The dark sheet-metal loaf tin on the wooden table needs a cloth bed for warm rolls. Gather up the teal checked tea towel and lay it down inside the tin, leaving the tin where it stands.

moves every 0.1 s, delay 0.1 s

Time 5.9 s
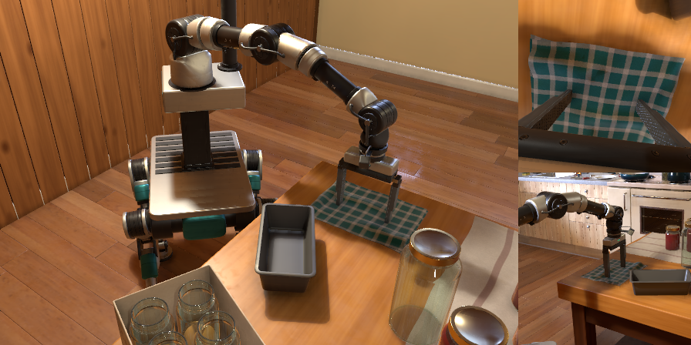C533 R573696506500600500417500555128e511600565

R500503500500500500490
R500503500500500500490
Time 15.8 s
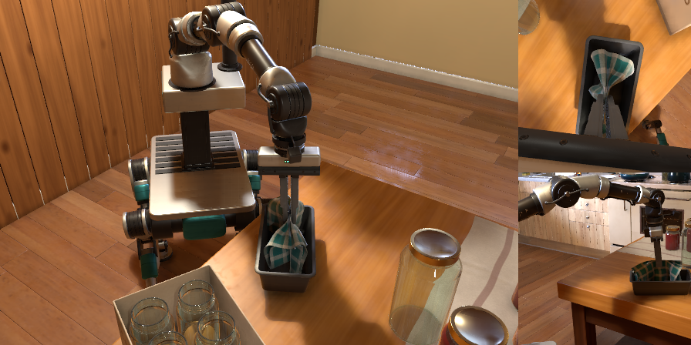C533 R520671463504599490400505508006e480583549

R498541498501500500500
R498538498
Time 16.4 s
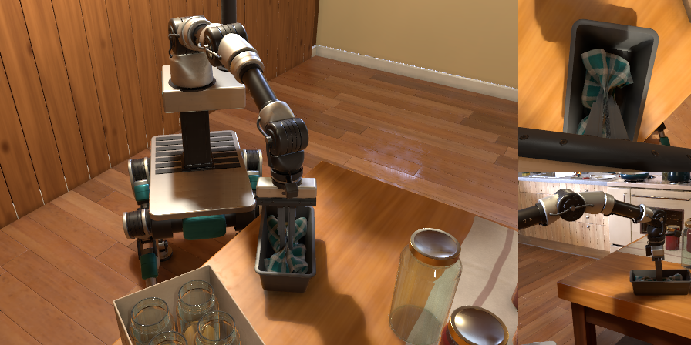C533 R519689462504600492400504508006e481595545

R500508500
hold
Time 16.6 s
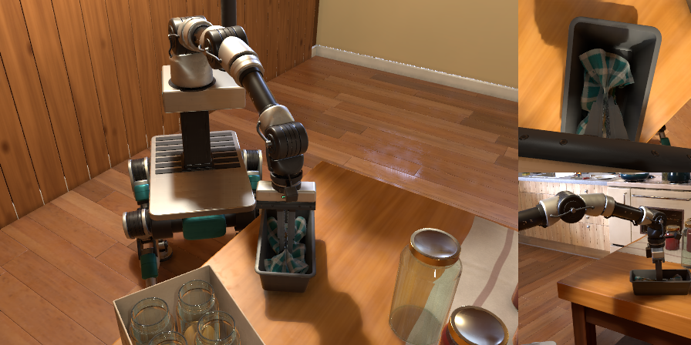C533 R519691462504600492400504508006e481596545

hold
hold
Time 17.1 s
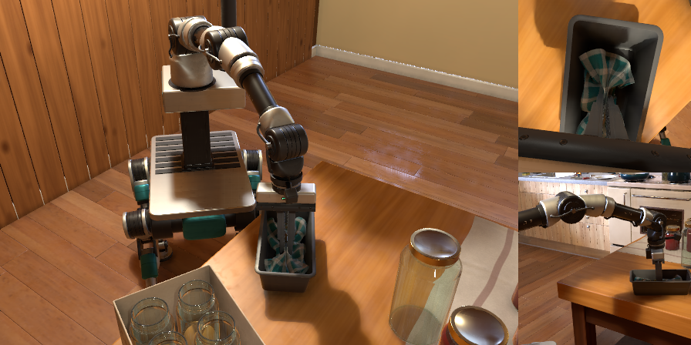C533 R519692462504600492400504508008e481597545

hold
hold
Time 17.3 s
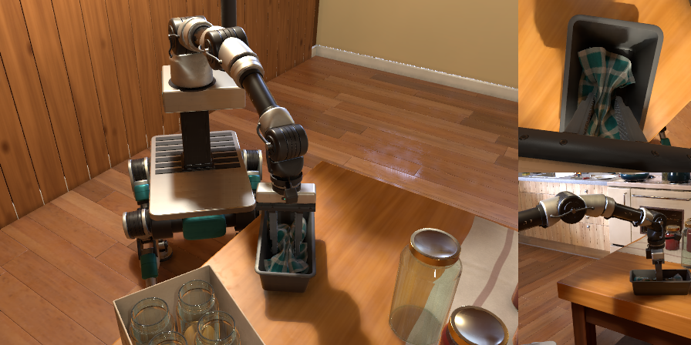C533 R519692462504600492400504508046e481597545

R500499500
R500496500
R500491500
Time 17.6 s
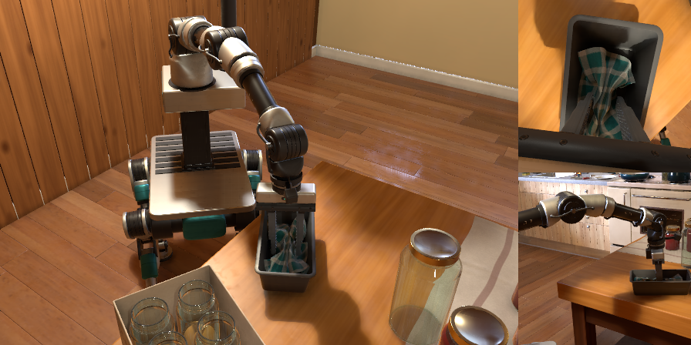C533 R519692462504600492400504508046e481597545

R500482501
R499473502
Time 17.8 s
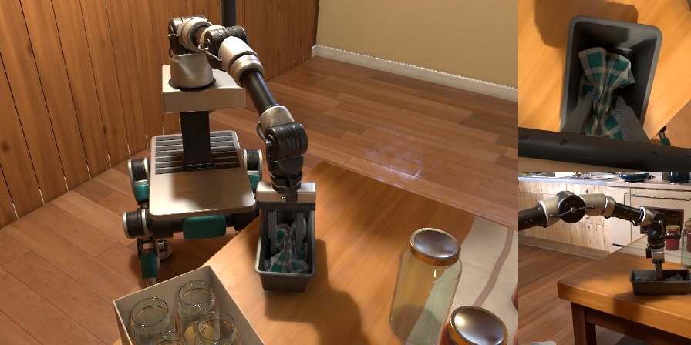C533 R519690462504600492400504508046e481595545

R499462503
R498453504
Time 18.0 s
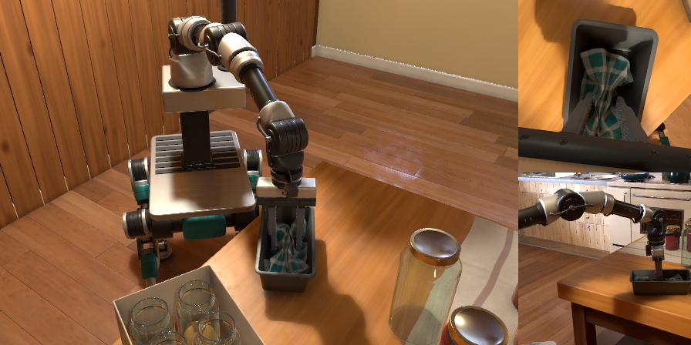C533 R519687462504600492400504508046e481593546

R496446508
R495441511
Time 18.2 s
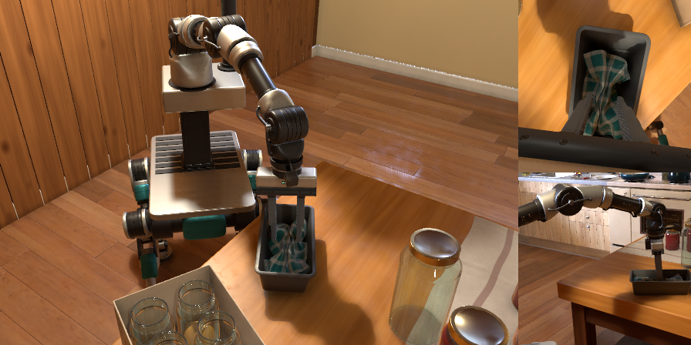C533 R518677463504600491400504508046e480585548

R493442515
R493446517
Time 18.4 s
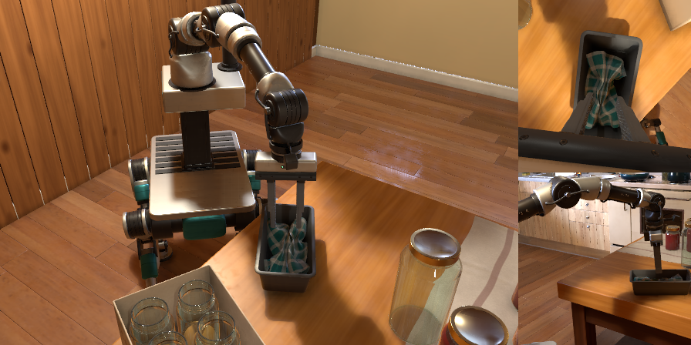C533 R518670464504600491400504508046e479582549

R493454517
R493463515
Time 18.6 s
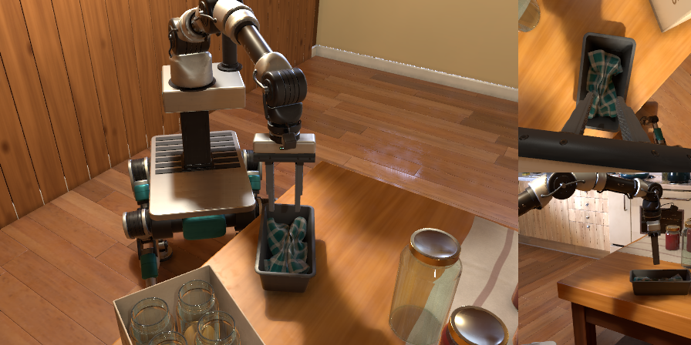C533 R516661467504600491400505508046e478574552

R495473512
R496482508
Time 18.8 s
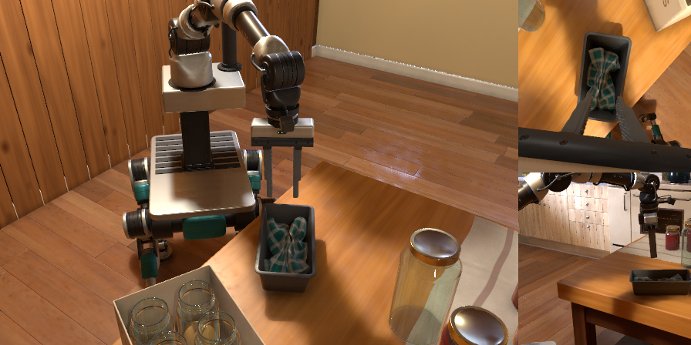C533 R515654469504600491400505508046e477568555

hold
R499496502
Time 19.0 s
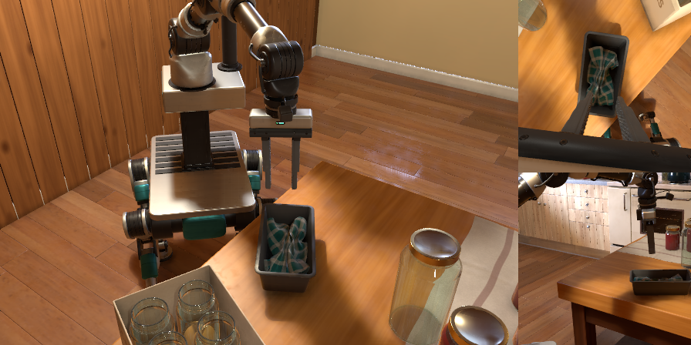C533 R515650471504600491400504508046e476565556

hold
hold
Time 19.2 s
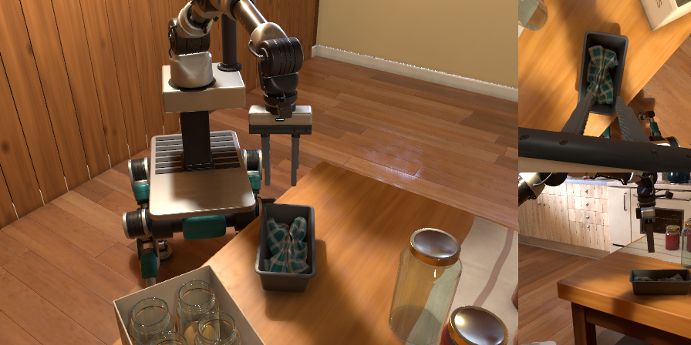C533 R514649471504600491400504508046e476565557

hold
hold
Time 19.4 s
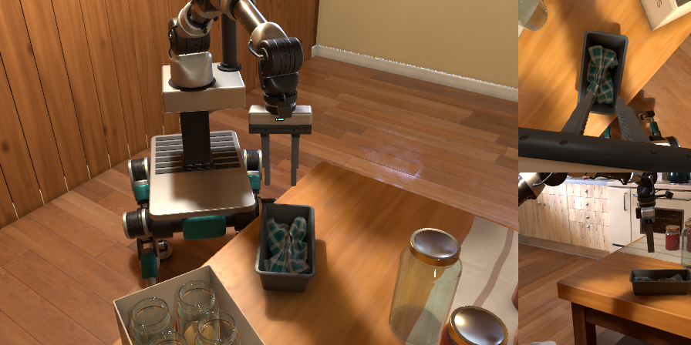C533 R514649471504600492400504508046e476565557

hold
hold
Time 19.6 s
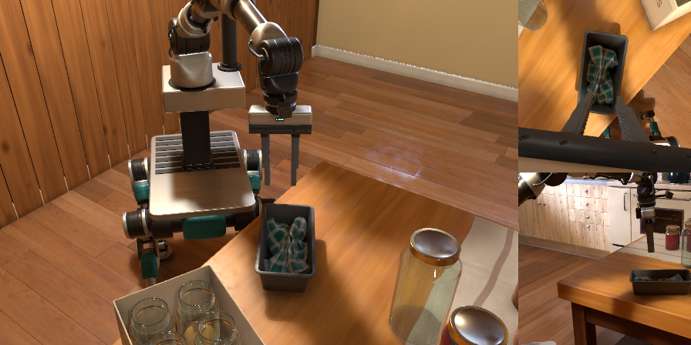C533 R514649471504600492400504508046e476565557

hold
hold
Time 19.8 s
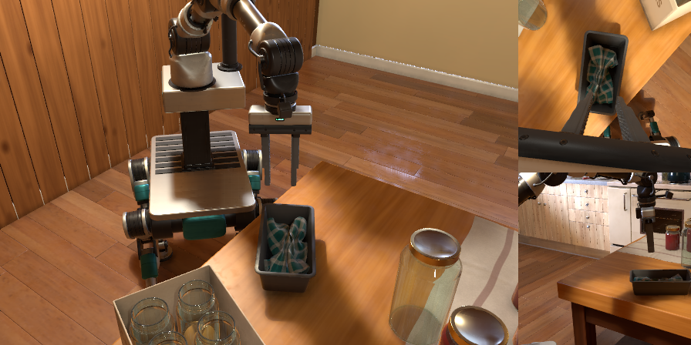C533 R514649471504600492400504508046e476565557

hold
hold
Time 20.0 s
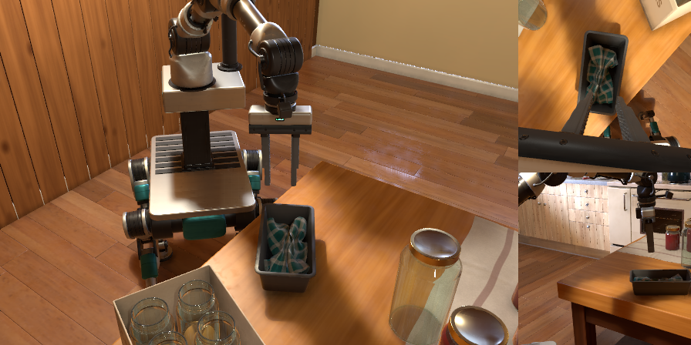C533 R514649471504600492400504508046e476565557

done
